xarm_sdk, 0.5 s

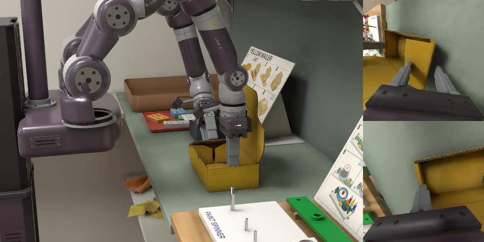R 422 -179 79, 0 -1 -100, 2 100 -1, 0. L 427 71 58, -1 -70 -71, 2 71 -70, 60. Base. Camera -5 -1613 584, 19 95 -26, 98 -21 -2
right.set_servo_cartesian([421.5, -179.2, 79.5, -179.7, -0.1, 178.7])
right.set_gripper_position(0)
left.set_servo_cartesian([427.5, 70.6, 58.0, -135.3, 0.3, 178.5])
left.set_gripper_position(538)
base.move(0.0, 0.0, 0.0)

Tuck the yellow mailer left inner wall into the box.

right.set_servo_cartesian([421.2, -179.7, 70.0, -179.8, -0.4, 178.7])
right.set_gripper_position(3)
left.set_servo_cartesian([428.6, 55.2, 65.9, -142.9, 0.2, 178.5])
left.set_gripper_position(448)
base.move(0.0, -0.1, 0.0)
